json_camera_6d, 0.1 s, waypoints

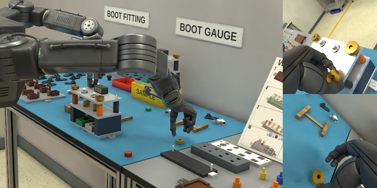R 124 117 1490, -3 96 27, 76 -15 63, 42, tips 13 13 105, 20 67 106, 5 67 105, -9 34 55, -18 33 50. L -173 -36 1651, -4 96 27, -23 -27 93, 19, tips 20 -23 104, 20 -57 105, 4 -53 104, -8 -34 51, -17 -34 46. Base. Camera 549, 4 -96 -27
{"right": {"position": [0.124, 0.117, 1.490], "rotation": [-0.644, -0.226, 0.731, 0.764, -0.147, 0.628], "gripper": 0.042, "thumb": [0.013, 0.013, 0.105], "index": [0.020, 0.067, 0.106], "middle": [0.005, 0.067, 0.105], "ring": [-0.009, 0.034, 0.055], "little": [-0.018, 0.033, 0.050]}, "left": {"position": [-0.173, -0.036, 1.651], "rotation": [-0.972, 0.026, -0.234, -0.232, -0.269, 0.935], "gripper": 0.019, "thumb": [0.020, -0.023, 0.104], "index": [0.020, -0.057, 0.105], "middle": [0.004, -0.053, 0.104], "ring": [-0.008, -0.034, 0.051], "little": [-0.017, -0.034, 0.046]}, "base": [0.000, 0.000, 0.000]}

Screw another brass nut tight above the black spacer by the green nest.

{"right": {"position": [0.124, 0.116, 1.489], "rotation": [-0.648, -0.230, 0.726, 0.761, -0.146, 0.632], "gripper": 0.042, "thumb": [0.013, 0.012, 0.105], "index": [0.020, 0.067, 0.106], "middle": [0.005, 0.067, 0.105], "ring": [-0.009, 0.034, 0.055], "little": [-0.017, 0.033, 0.048]}, "left": {"position": [-0.171, -0.036, 1.649], "rotation": [-0.996, -0.054, 0.077, 0.089, -0.259, 0.962], "gripper": 0.001, "thumb": [0.014, -0.057, 0.087], "index": [0.018, -0.039, 0.098], "middle": [0.005, -0.039, 0.097], "ring": [-0.008, -0.034, 0.049], "little": [-0.017, -0.034, 0.044]}, "base": [0.000, 0.000, 0.001]}
